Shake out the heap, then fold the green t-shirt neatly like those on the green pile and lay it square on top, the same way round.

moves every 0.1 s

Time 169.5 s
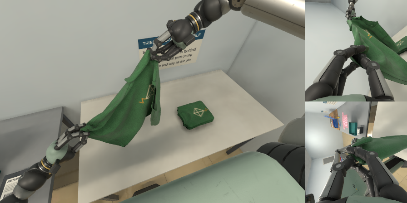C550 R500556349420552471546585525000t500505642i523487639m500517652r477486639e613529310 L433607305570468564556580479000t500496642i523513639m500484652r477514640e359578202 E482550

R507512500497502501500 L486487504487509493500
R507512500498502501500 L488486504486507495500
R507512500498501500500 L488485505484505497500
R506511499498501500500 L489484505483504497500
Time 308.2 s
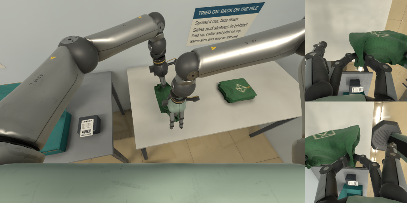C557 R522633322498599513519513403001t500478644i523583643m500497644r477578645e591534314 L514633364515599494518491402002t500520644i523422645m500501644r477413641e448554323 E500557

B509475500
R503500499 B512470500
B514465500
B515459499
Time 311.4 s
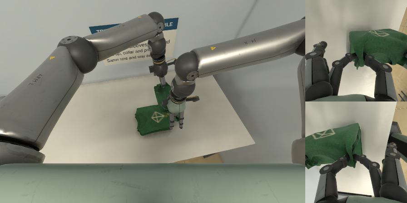C557 R521634322498599513519513403001t500478644i523583643m500497644r477578645e589534313 L513633364515599494518491402002t500520644i523422645m500501644r477413641e446554322 E500557

hold
hold
hold
hold
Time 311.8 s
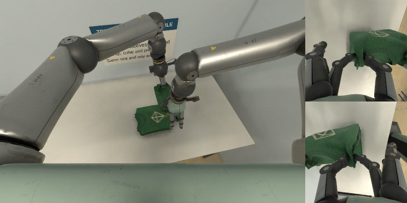C557 R522633322498599513519513403001t500478644i523583643m500497644r477578645e590534314 L514633364515599494518491402002t500520644i523422645m500501644r477413641e447554322 E500557

hold
hold
hold
hold
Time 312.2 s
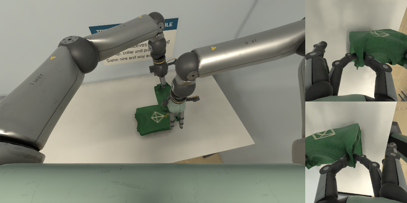C557 R522634322498599513519513403001t500478644i523583643m500497644r477578645e590534313 L514633364515599494518491402002t500520644i523422645m500501644r477413641e447554322 E500557

hold
hold
hold
hold
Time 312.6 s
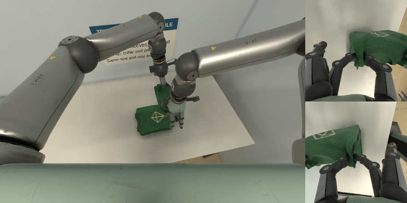C557 R522634322498599513519513403001t500478644i523583643m500497644r477578645e590534313 L514633364515599494518491402002t500520644i523422645m500501644r477413641e447554322 E500557

hold
hold
hold
hold
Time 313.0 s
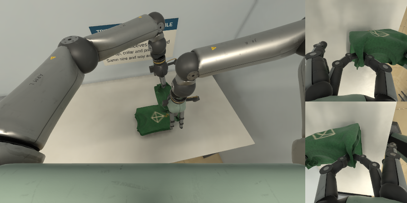C557 R522634322498599513519513403001t500478644i523583643m500497644r477578645e590534313 L514633364515599494518491402002t500520644i523422645m500501644r477413641e447554322 E500557

hold
hold
hold
hold
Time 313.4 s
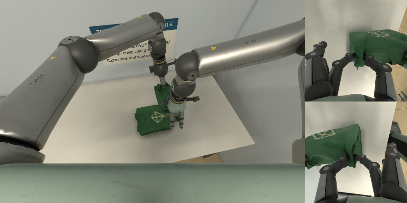C557 R522634322498599513519513403001t500478644i523583643m500497644r477578645e590534313 L514633364515599494518491402002t500520644i523422645m500501644r477413641e447554322 E500557

hold
hold
hold
hold
hold
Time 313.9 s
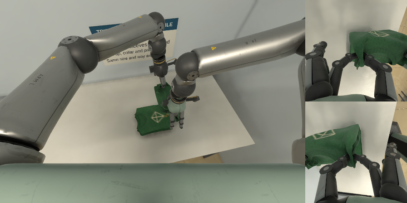C557 R522634322498599513519513403001t500478644i523583643m500497644r477578645e590534313 L514633364515599494518491402002t500520644i523422645m500501644r477413641e447554322 E500557

hold
hold
R500502499 L500502498
R500505499 L501505499
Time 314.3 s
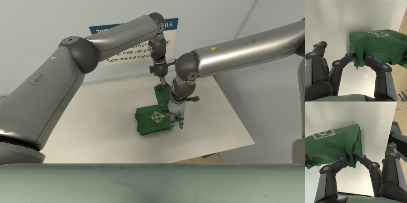C557 R522634322498599513519513403001t500478644i523583643m500497644r477578645e590534314 L514634364515599494518491402002t500520644i523422645m500501644r477413641e447554322 E500557

R500509499 L501509499e506500499
R500512499 L501512499e505498499
R500513499 L500513500e506502499
R500513498 L500513499e506504499
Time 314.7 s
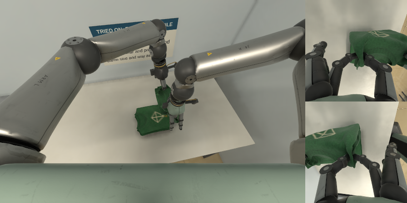C557 R522640322498599513519513403001t500478644i523583643m500497644r477578645e590538314 L515640364515599494518491402002t500520644i523422645m500501644r477413641e449555322 E500557

R500513498 L499513499e506504499
R499513499 L499513499e506505499
R499512499 L499512498e505506499
R499513499500499500500 L499513498e505505499
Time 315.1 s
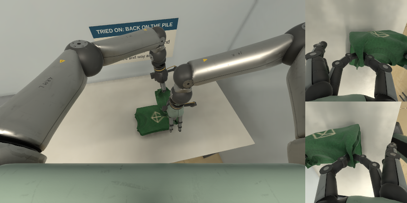C557 R522646322498599513519513403001t500478644i523583643m500497644r477578645e589542315 L515646364515599494518491402002t500520644i523422645m500501644r477413641e450557322 E500557

R498514498 L497514498e504508499
R497513498 L496513499e502509498
R496512498 L495512498e500507498
R494511497 L494511497
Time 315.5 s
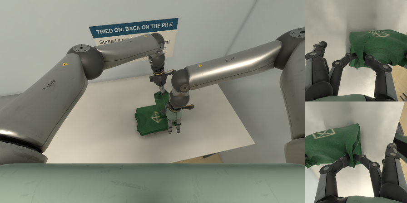C557 R521652322498599513519513403001t500478644i523583643m500497644r477578645e588546315 L514652364515599494518491402002t500520644i523422645m500501644r477413641e449559321 E500557

R492509497 L492509497
R490506497 L490506497
R488505496 L487505496
R486505496 L486504495
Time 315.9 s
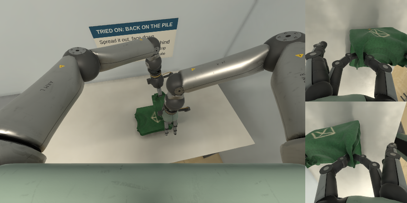C557 R518655321498599513519513403001t500478644i523583643m500497644r477578645e583549317 L510655363515599494518491402002t500520644i523422645m500501644r477413641e445562321 E500557

R485504496 L485504496
R485504496 L485504496
R486505496 L485505496
R487506496 L486505496
